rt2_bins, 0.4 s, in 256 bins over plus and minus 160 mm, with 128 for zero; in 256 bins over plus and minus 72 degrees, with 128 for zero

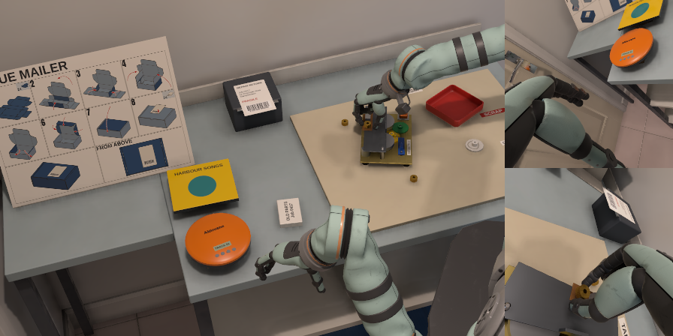R 423 -439 68, -1 1 -100, 100 -6 -1, 11, tips 13 23 104, 12 56 105, 6 38 53. L 391 102 193, 0 0 -100, -100 0 0, 81, tips 13 10 103, 18 -89 104, 3 -89 105. Base. Camera 83 775 1222, 33 -62 -71, -92 -39 -8

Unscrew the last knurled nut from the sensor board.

0 130 127 129 128 127 89 223 128 128 128 128 127 128 127 127 134 128 128 128 128 128 128 0 128 128 128 128 128 128 128 128 128 128 128 128
